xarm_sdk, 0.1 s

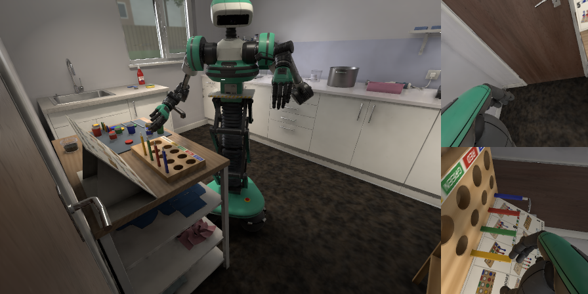R 473 -314 993, 59 -61 -54, 77 62 14, 45, tips 15 17 124, 24 76 125, 6 78 125, -10 40 66, -21 39 59. L 419 267 1128, 0 0 -100, -100 0 0, 96, tips 15 12 123, 21 -106 124, 4 -106 125, -13 -107 122, -28 -104 102. Base. Camera 1271 239 1347, -86 -22 -46, -23 97 -3
right.set_servo_cartesian([472.9, -313.5, 992.7, 165.3, 56.4, 116.7])
right.set_gripper_position(396)
right.move_thumb(14.8, 17.3, 124.5)
right.move_index(23.7, 76.2, 125.4)
right.move_middle(6.3, 77.6, 125.2)
right.move_ring(-9.6, 40.4, 66.0)
right.move_little(-21.5, 39.3, 59.1)
left.set_servo_cartesian([419.5, 266.7, 1127.9, 180.0, -0.3, -90.0])
left.set_gripper_position(850)
left.move_thumb(15.0, 12.0, 123.1)
left.move_index(21.1, -105.7, 124.2)
left.move_middle(4.0, -106.2, 125.3)
left.move_ring(-12.6, -106.9, 121.5)
left.move_little(-28.2, -104.4, 102.2)
base.move(0.0, 0.0, 0.0)

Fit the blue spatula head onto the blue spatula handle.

right.set_servo_cartesian([447.2, -366.1, 992.6, 163.4, 48.8, 107.6])
right.set_gripper_position(238)
right.move_thumb(14.8, 26.2, 124.5)
right.move_index(23.7, 64.2, 125.4)
right.move_middle(6.3, 65.6, 125.2)
right.move_ring(-9.7, 40.4, 65.5)
right.move_little(-21.3, 39.4, 59.1)
left.set_servo_cartesian([419.7, 266.9, 1128.1, 179.9, -0.2, -90.0])
base.move(0.1, -0.1, 0.0)
